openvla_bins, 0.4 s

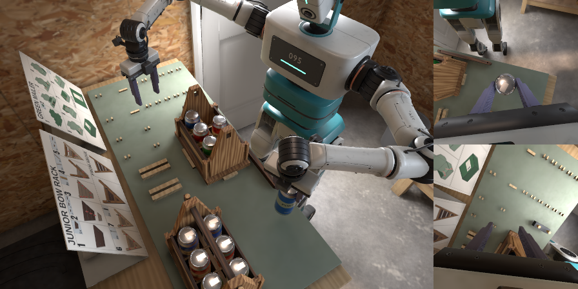R -252 -179 1118, -1 62 78, 65 -60 48, 73. L 205 133 870, 17 44 88, 78 48 -39, 56. Base. Camera 967, 0 -62 -78

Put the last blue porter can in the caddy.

128 128 128 128 128 128 146 103 57 145 128 99 93 100 128 128 128
